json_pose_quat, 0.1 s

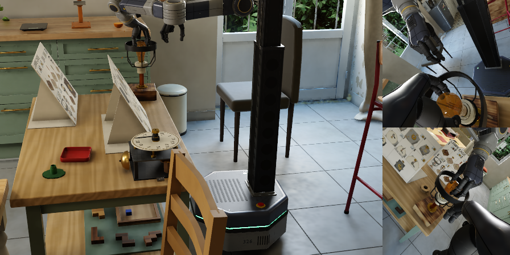R 341 -40 1061, 0 0 -100, 94 35 0, 64, tips 15 7 125, 24 86 125, 6 86 125, -10 40 66, -22 39 59. L 505 39 1047, 0 0 -100, 76 65 0, 45, tips 22 -17 124, 23 -78 125, 5 -76 125, -10 -43 56, -22 -42 51. Base. Camera 577 2426 1576, -12 -92 -36, -99 13 1
{"right": {"position": [0.341, -0.040, 1.061], "rotation": [0.002, -0.571, -0.821, 0.000], "gripper": 0.064, "thumb": [0.015, 0.007, 0.125], "index": [0.024, 0.086, 0.125], "middle": [0.006, 0.086, 0.125], "ring": [-0.010, 0.040, 0.066], "little": [-0.022, 0.039, 0.059]}, "left": {"position": [0.505, 0.039, 1.047], "rotation": [0.001, 0.421, 0.907, -0.001], "gripper": 0.045, "thumb": [0.022, -0.017, 0.124], "index": [0.023, -0.078, 0.125], "middle": [0.005, -0.076, 0.125], "ring": [-0.010, -0.043, 0.056], "little": [-0.022, -0.042, 0.051]}, "base": [0.000, 0.000, 0.000]}

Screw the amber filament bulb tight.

{"right": {"position": [0.341, -0.039, 1.061], "thumb": [0.014, 0.007, 0.125], "index": [0.023, 0.086, 0.125], "little": [-0.021, 0.039, 0.059]}, "left": {"position": [0.504, 0.040, 1.043], "rotation": [0.000, 0.428, 0.904, 0.002], "gripper": 0.030, "thumb": [0.012, -0.038, 0.119], "index": [0.023, -0.067, 0.124], "middle": [0.006, -0.067, 0.123], "little": [-0.021, -0.042, 0.051]}}
